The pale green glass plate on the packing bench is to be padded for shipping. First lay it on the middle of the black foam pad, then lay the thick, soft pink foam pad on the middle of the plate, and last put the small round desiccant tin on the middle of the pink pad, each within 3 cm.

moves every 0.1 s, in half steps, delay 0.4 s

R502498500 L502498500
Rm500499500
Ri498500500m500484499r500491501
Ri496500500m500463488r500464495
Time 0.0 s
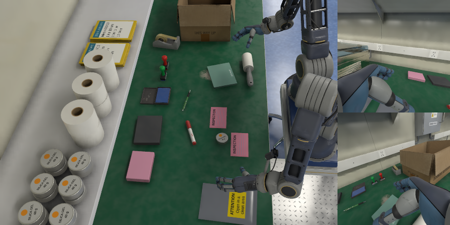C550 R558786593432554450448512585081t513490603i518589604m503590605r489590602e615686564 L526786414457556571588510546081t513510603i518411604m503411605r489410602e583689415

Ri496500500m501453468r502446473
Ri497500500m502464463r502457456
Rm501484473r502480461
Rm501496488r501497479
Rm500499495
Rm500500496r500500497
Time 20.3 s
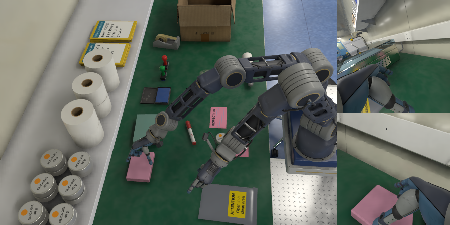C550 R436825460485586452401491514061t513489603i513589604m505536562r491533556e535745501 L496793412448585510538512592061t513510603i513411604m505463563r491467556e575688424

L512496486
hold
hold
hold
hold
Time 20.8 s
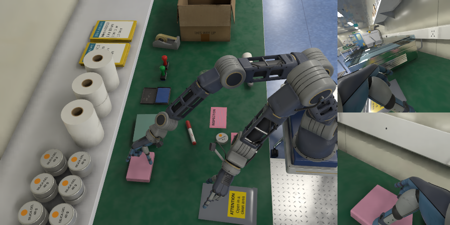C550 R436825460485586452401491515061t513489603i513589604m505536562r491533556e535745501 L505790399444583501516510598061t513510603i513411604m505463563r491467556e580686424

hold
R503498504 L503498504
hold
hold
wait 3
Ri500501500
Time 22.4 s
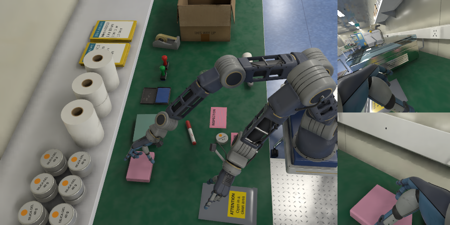C550 R436826460485586452401491514081t512477597i516601598m503558593r490543584e535745502 L506790398444583501516510598061t513510603i513411604m505463563r491467556e580686424

Rt501499499i500502498r500507496
hold
hold
hold
hold
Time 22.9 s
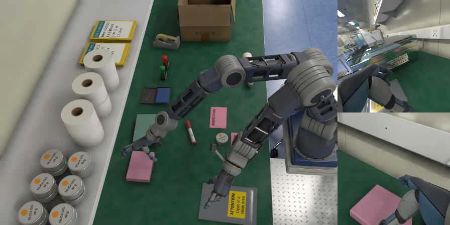C550 R436826460485586452401491514081t512469589i518610590m504610591r490609590e535745502 L506790398444583501516510598061t513510603i513411604m505463563r491467556e580686424

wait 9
R502510502t500505505i500495504m500495504r500495504
R502526502
R502536502t500504504i500495504m500496504r500495504
R502536502t500502502i500497503m500497503r500496503
R502530502
R502522502t500502501
R502510502t500500499i500498501m500499500
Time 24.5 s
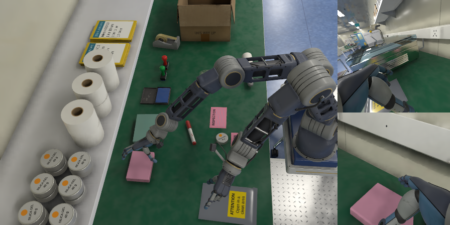C550 R437828460486586452401492514081t512472592i517606592m504607593r490608591e534747503 L506790398444583501516510598061t513510603i513411604m505463563r491467556e580686424

Rt500501500i500497501m500498500
R502498500t500499500i500499500m499500500
R502498500t500501501i500498501m500499500r500494504
Ri501497503m500497503r500496503
Rt500508506i501490507m500489508r500488507
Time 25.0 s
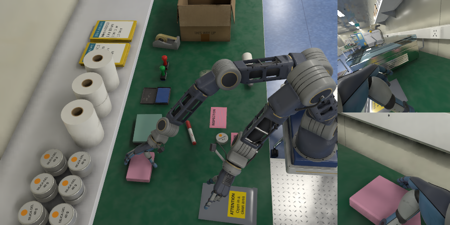C550 R437836460486587452401492514081t513475594i517603595m504604596r490604593e532754507 L506790398444583501516510598061t513510603i513411604m505463563r491467556e580686424

Rt500511507i500489507r500488506
Ri500487506m500488505r500488505
Rt500507504i500489504m500488503r500490502
Rt500510504i500495502m500495501
Rm500495501
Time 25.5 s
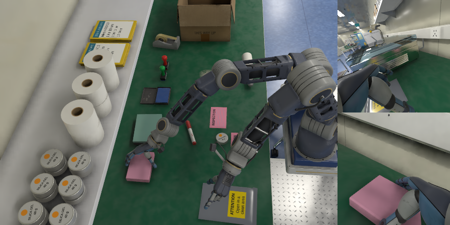C550 R437836460485586452401491514081t513478598i518596601m503597601r490595599e532755507 L506790398444583501516510598061t513510603i513411604m505463563r491467556e580686424

Rt500506502i500496501m500499500r500494501
Rt499506502i500494501m500498500
hold
Rt499506502r500495500
Rt499507502i500496501m500498501
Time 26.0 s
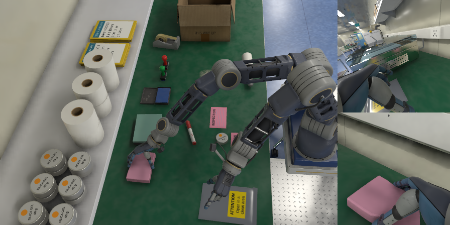C550 R436836460485586452401491514081t514487602i518586605m503587605r490585602e532754507 L506790398444583501516510598061t513510603i513411604m505463563r491467556e580686424

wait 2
Rm500498500
hold
R502496500t499507502i500495500m500496500r499494501
R502480500
R504458501t499507502i500495500
R503430508t499507502m500497500r500495500
R505416520500498500500
R509426551500496500500
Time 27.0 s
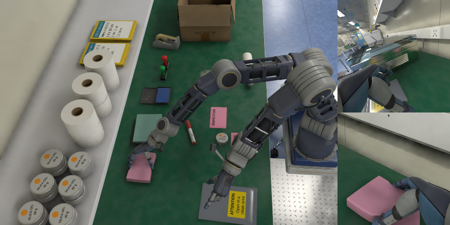C550 R436835460485586452401491514081t513489603i518582605m503584605r490581602e532754507 L506790398444583501516510598061t513510603i513411604m505463563r491467556e580686424

R515452587500496500500
R516476607500496500500
R516490609500496500500
R518498611500496500500e508492598
R518500609498494500500e512494581
